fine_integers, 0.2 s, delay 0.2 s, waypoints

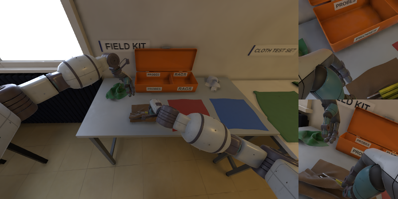R 630 -10 883, 20 21 -96, 98 1 21, 0, tips 20 48 154, 31 64 155, 6 62 154. L 762 131 938, -60 -27 -76, -80 14 58, 31, tips 22 -32 153, 30 -83 155, 6 -83 155. Base. Head 0 45. Camera 196 0 1447, 71 0 -71, 0 -100 0
62995,-991,88337,-21585,-22303,-4640,0,2028,4781,15423,3074,6377,15526,629,6196,15360,76220,13103,93751,16851,-17791,-2982,3064,2167,-3220,15305,2988,-8308,15471,584,-8341,15459,0,0,0,12,7864

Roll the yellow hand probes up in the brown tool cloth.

63595,-990,90337,-21595,-22294,-4633,0,2260,6623,14813,2922,5039,15060,654,5846,15181,76143,13159,93805,16852,-17790,-2981,3087,2179,-3148,15305,2991,-8301,15473,586,-8413,15458,29,-13,-3,15,7858
